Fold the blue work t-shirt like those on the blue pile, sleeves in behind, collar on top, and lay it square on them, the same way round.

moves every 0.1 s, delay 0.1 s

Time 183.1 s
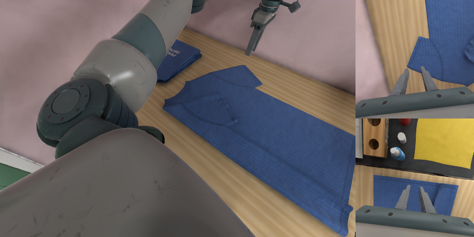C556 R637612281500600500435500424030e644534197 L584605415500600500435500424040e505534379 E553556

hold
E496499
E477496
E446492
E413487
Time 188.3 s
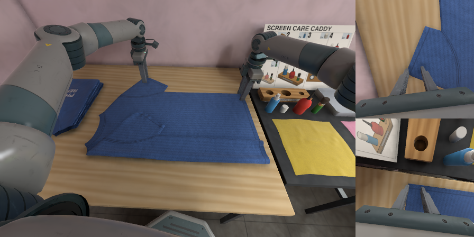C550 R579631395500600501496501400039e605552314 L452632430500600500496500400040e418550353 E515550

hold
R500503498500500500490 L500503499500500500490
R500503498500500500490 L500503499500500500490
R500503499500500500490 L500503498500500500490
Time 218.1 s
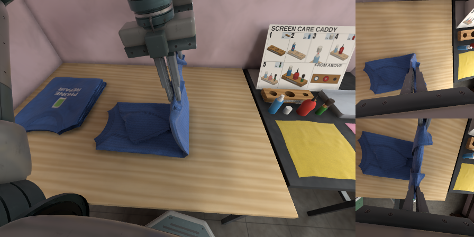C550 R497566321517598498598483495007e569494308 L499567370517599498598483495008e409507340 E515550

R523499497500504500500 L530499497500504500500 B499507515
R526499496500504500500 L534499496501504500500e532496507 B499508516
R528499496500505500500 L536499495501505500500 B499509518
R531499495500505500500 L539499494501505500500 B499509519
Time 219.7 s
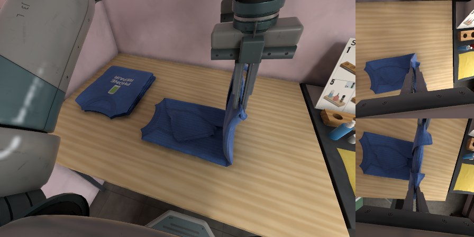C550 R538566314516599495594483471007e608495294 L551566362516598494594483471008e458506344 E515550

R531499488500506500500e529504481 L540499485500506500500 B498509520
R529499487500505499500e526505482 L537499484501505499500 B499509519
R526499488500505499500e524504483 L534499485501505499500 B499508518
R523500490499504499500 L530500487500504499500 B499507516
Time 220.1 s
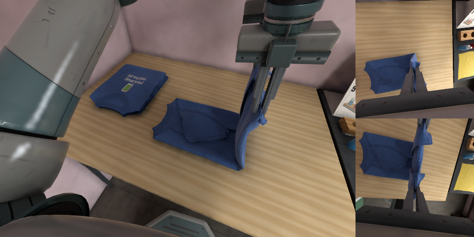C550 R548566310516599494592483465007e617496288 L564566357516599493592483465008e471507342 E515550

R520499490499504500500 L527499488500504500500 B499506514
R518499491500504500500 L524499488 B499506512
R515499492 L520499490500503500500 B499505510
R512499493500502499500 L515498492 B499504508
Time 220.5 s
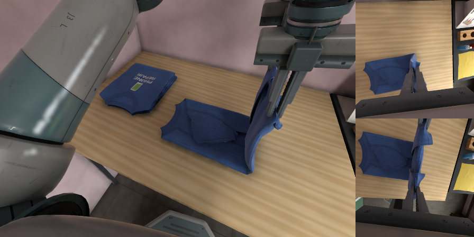C550 R555566307515599493591483461007e624498282 L574567353515599493590483461008e481508338 E515550

R508499495500502499500 L510498494500502499500 B500503506
R505499497 L507499496
R502499498
hold
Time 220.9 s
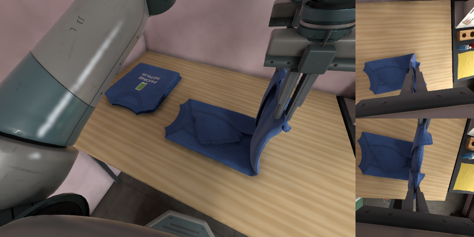C550 R559566306516598492590483459007e627498280 L578566351516598492590482459008e485509337 E515550

L500499498
R498499499500500500500
R498499499
hold
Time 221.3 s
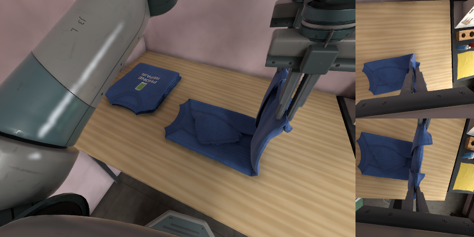C550 R559566305516598492589483459007e627498280 L579567351516598492589482459008e485509337 E515550

hold
hold
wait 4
R493500502 L493499501
R488500504500500499500 L488500504500500499500
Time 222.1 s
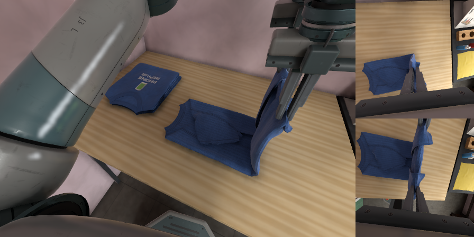C550 R559566305515599492590483459007e627499280 L579567351516598492589482459008e485509337 E515550

R481501507499500498500 L482501507499500498500
R477502509 L478502509
R475504511499500498500 L475503510499500498500
R474506511500500498500e473497522 L474504510499500498500
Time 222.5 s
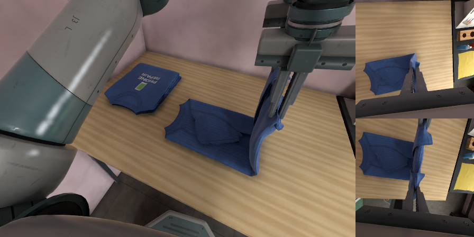C550 R554567307517598492589481459007e622498284 L575567353517598492589481459008e480510339 E515550

R472507512500500497500e470497523 L473506510499500497500
R470508512500500497500e467498524 L471507511499500497500
R468509513499500497500e465501526 L469509512499500497500
R467511514499500497500e464502526 L468510513499500497500
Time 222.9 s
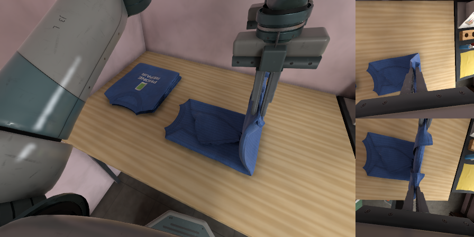C550 R546569311519598491589479459007e613496291 L566569357520598491589478459008e470511344 E515550

R467513514499500497500 L468512514499500497500
R467514514499500497500 L467514514499500497500e465511511
R467516513499500497500 L467516514498500497500
R467518513499500497500 L467518513498500497500
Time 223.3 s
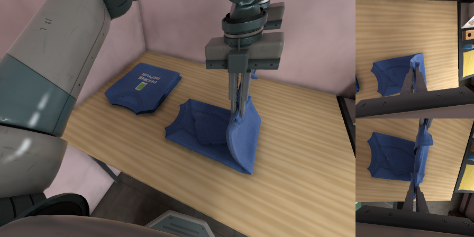C550 R536573316523597489588475460007e601497299 L557573361523597490588475459008e459514348 E515550

R468522513499500497500 L468522513498500497500
R469526513499500497500 L469525513499500497500
R470529513499500497500e461517523 L470528513499500497500
R470531512499500497500e461518521 L470531512498500497500
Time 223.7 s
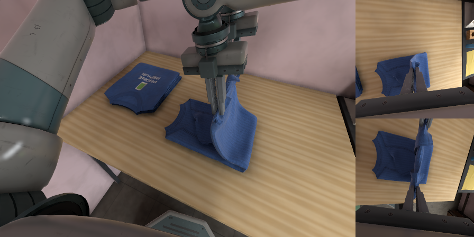C550 R526580321526596488587471460007e589501307 L547580366526596488587471460008e447519351 E515550

R472532512499500497500 L472532512498500496500
R473532511499500496500 L473533511498500496500
R475532511499500497500 L475532510499500496500e473524504
R477532509499500497500 L477532509499500497500
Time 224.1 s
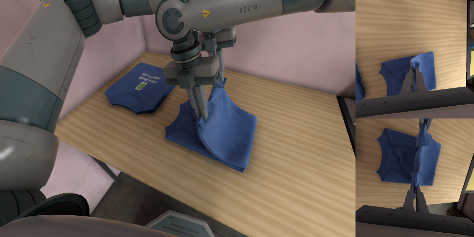C550 R517590325530594486586467461007e576507313 L537590370530594486586467461008e436528353 E515550

R479532509499500497500 L478532509499500497500
R480533508499500497500 L480532508498500497500
R482532507499500497500 L482532508498500497500
R483532506499500497500 L483531507499500497500
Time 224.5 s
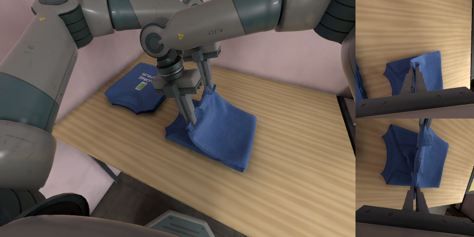C550 R510601328533593484584463461007e566514318 L530601373533593485584463461008e428535353 E515550

R486530506499500497500e474522508 L486530505499500497500
R488529504 L488529504499500497500
R490527504500500498500 L490528503
R492526503500499498500 L492526503499500498500e494517500
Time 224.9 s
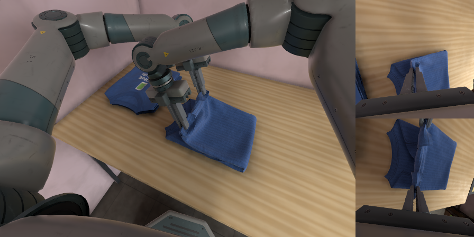C550 R505611330537591483583459462007e557522321 L525611376537591483583460462008e423543353 E515550

R494524503500499498500 L493524503499500498500
R495522501499500498500 L495521502
R496519500 L496519501500500498500
R497516500500500499500 L497515500
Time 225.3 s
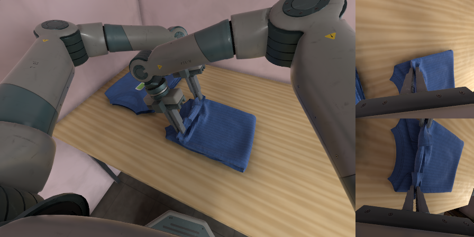C550 R502619332539590482582457462007e552528322 L523620377539590482582457462008e420548353 E515550

R498510500 L498510500
R499505500 L499505499
hold
hold
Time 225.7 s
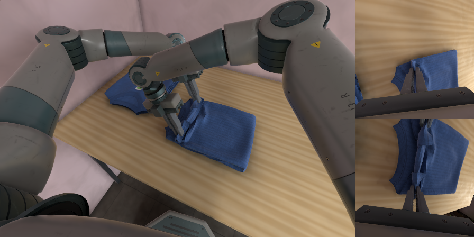C550 R501624332540590482582457462007e550531323 L522624377540590482582456462008e419551353 E515550

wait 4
R498499500 L498499500
R495500501500500501500 L495500502500500501500
R492501503501500503500 L491500503
R490501504502500504500 L489501504500499502500
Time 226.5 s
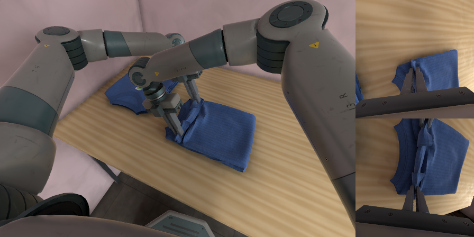C550 R500624332539590482582457462007e550531323 L521624378540590482582457462008e418551353 E515550

R490501504502500504500 L490500504
R491501503 L491500504501499502500
R494500502501500502500
hold
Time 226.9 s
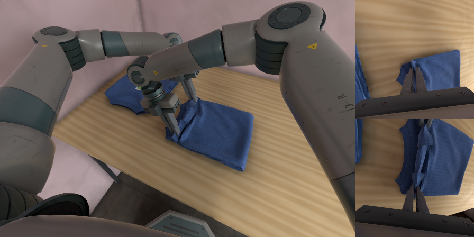C550 R497625334536592484584461462007e549532323 L518625379538591482583458463008e417551352 E515550

hold
hold
hold
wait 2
R501500499500501501525 L500499499500500501524
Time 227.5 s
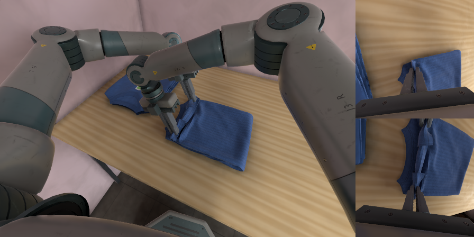C550 R496625334535592484584462462007e549532323 L517625380537591483583459463008e417550352 E515550

L500499499501501502500
R500500499501500502500 L500500499501501503500
R500499499501500502500 L500500498502501503500
R499499499501500502500 L500500498502500503500
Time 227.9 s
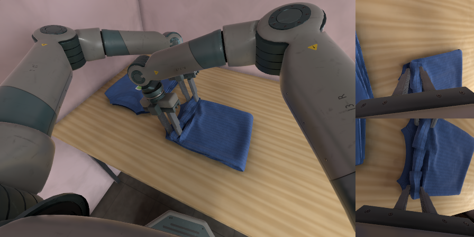C550 R496625334534593484584463461032e550532323 L517625380536592483584461462032e417550352 E515550

R499499499501500502500 L500499499502500504500
R498500499501500503500 L500499500502500504500
R498500500502500504500 L499500500502500505500
R497501500503500506500 L497501500503500507500
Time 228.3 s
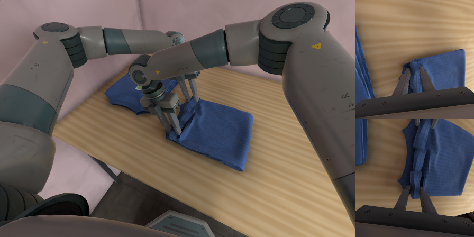C550 R496625335531594485585466461032e551532323 L516625380532594485585465461032e419548353 E515550

R496502501504500509500 L496502501504500510500
R494503502505500511500 L494503502505500511500e519487503
R492504503506500512500 L492504503506500512500
R491505503506500512500 L490504504506500512500
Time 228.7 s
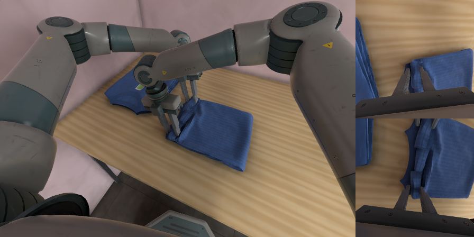C550 R494626335522597489588475459032e556532323 L515626380522597489588475460032e423546354 E515550

R489504504505500512500e517502500 L489504504506500512500
R487503505505500511500e513502500 L487503505505500511500
R485502506504500510500 L485502506505500510500
R483502507504500509500 L482502507504500509500
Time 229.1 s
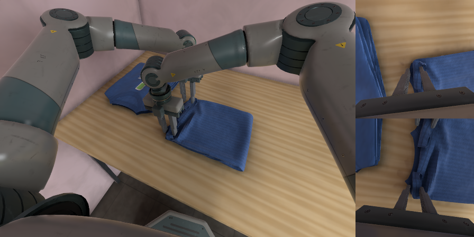C550 R490628337510599495590489459032e561532323 L511628382510599495590489458032e427541354 E515550

R481502508504501509500 L481502508504500508500
R480502509504501507500 L480502508503500507500
R480501509503500506500 L480501509503500506500
R479501509502500504500 L479500509
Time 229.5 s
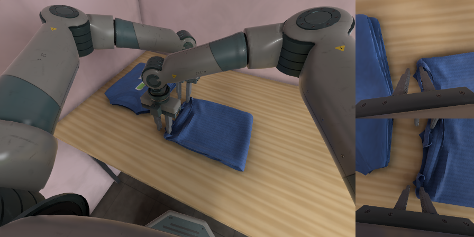C550 R484628340501600499591499458032e562534323 L505629385501600499591499458032e428540354 E515550

R478500509 L478500509502500503500e493498499
R479500509501500502500 L479500509
R482500507501500502500 L482499508501500502500
R487498506 L486498505
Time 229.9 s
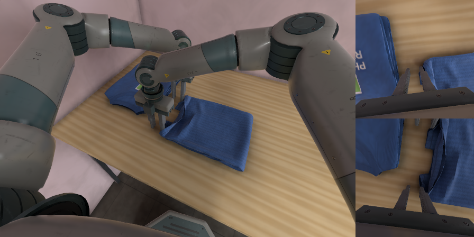C550 R477629343498600500591502458032e558536324 L498629388498600501591502458032e425539353 E515550

R491495503501500502500 L491495503
R495489502 L495489501
R497483500 L497483501
R498478500 L499477500
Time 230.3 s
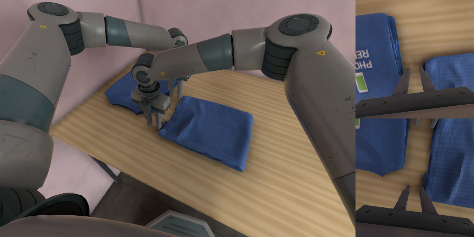C550 R474627344497600501591504458032e556536324 L495627390497600501591503458032e423538353 E515550

R499476500 L499475500
R500481499 L500481499
L500489499500500501500
hold
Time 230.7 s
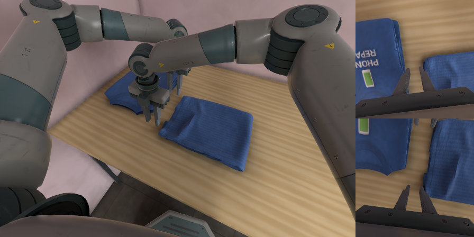C550 R474621345496600501591504458032e556533323 L494621390497600501591503458032e422535352 E515550

hold
hold
hold
R509496495500500499514 L500496498500500500514
R517494492 L501494498
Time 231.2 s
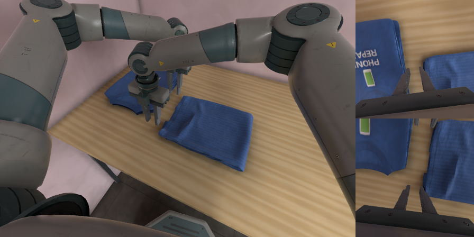C550 R474620345496600501591504458032e556532323 L494620390496600501591504458032e422534352 E515550

R525492489 L501492498500500499500
R528491487500500499500 L502492498
R530491487 L502492498
R531491487 L502492497500500499500
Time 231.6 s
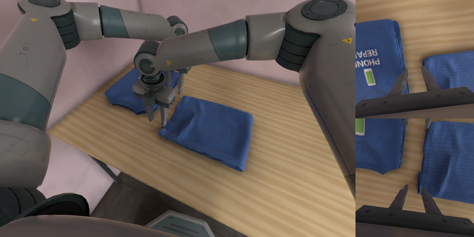C550 R480618342497600501591503458046e562530323 L494619390497600501591503458046e422534352 E515550

R533492487500500499500e528489495 L502492497
R534492487499500498500 L502492496500500498500
R535493486 L502493496
R536493486 L502493495
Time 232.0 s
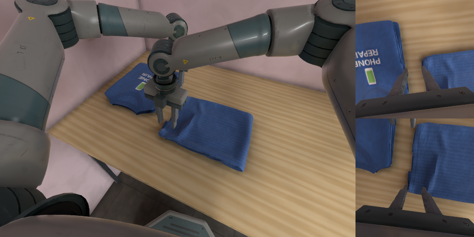C550 R490616338498600501591502458046e571526321 L495617389498600501591502458046e421533352 E515550

R537494486 L502494495
R539494486499499499500 L503494495499500500500
R542495486 L503495493e504497500
R546496487498500500500 L503495492498500500500e504497500
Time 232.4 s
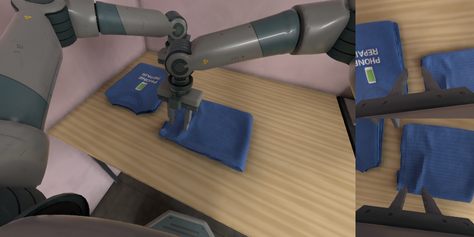C550 R501614334499600501591501458046e582523318 L495615388499600501591501458046e420532351 E515550

R551496489 L503495489
R555496491497500501500e552500480 L504494487498500501500
R558496493 L505495485
R560496495497500501500 L505495483498500501500
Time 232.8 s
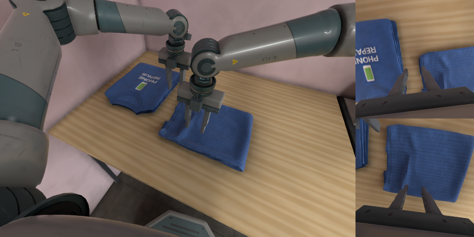C550 R517613331499600499591500458046e597523313 L496613386499600499591500458046e420530351 E515550

R560496497 L505496481
R559496499497500501500 L505496479498500501500
R557497501e543506472 L505496477498500501500
R553497503497500500500e537505474 L506497476498500501500
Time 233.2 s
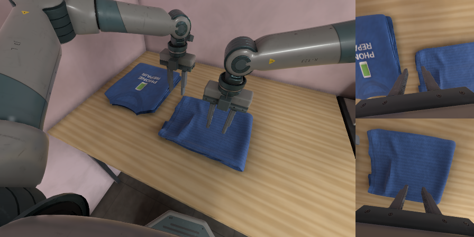C550 R536612330498600496591501458046e614524304 L498612380498600497591500458046e421529351 E515550

R547498506498500500500e531505477 L507497475498500501500
R540498508498500500500e524507482 L507498474498500501500
R534499511498500501500e517507487 L508498472497500501500
R529500514497500501500 L509499469497500501500
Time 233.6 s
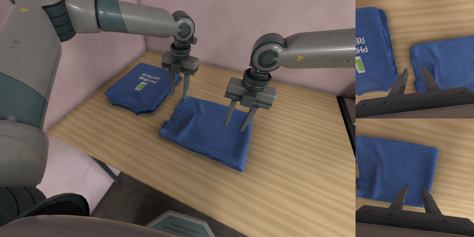C550 R551611332497600493591500458046e626525296 L500612373497600495591501458046e421528351 E515550

R527500517497500501500 L510499463497500501500
R526501518 L512500458497500501500e512496501
R525501519498500501500 L514500452497500501500
R524502520498500501500 L516500449497500501500
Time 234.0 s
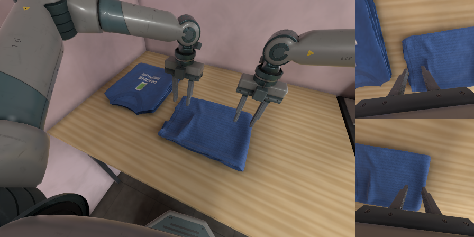C550 R561612337495599490591500459046e630527293 L503612362496600492591500458046e424527351 E515550

R523502521497500501500 L518501447497500501500
R521503521 L520501447497500501500
R519503520498500501500 L522501448497500501500
R516503517498500501500 L523501450497501501500e532498502
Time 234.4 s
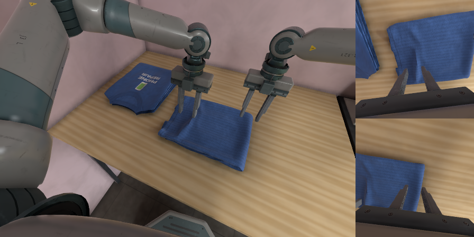C550 R568612344494599487591500458046e631530293 L509612346495599489591500458046e429525352 E515550

R513503514498500501500 L525501455497500501500e536497501
R510503511498500501500 L527501459497500501500
R507503507 L530502466497500501500
R504503504498500500500 L531502471497500501500
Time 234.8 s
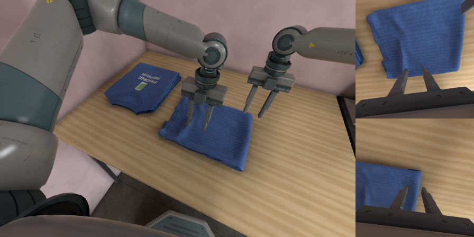C550 R573614350492598484591500459046e630533294 L517613331493599487591501458046e440524352 E515550

R502502502499500500500 L533502475
R501502501 L534503477
R500502501 L535503477499500500500
R500502500500500500500 L535504478499500500500
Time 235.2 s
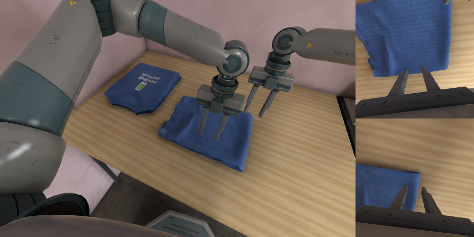C550 R574615351492598483591500459046e630534295 L527614323492598484591501458046e453525352 E515550

R500503500 L535505478e539506494
R500503500 L536505479499500500500e541506492
R500503500499500500500 L536506479499500500500e540506491
R499502500 L536506479499500500500
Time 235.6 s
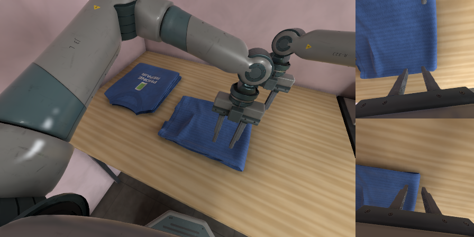C550 R575616351492598482591500459046e629535295 L539615316491598483591501458046e466526350 E515550

R499502500 L536506480499500500500
R499502500 L535506481
L525504486
hold
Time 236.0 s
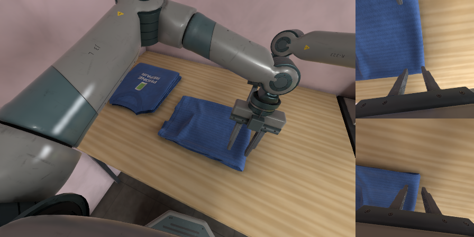C550 R575617352492598482591500459046e629535296 L551617310491598482591501458046e479529346 E515550

hold
R498499499 L500499499
hold
hold
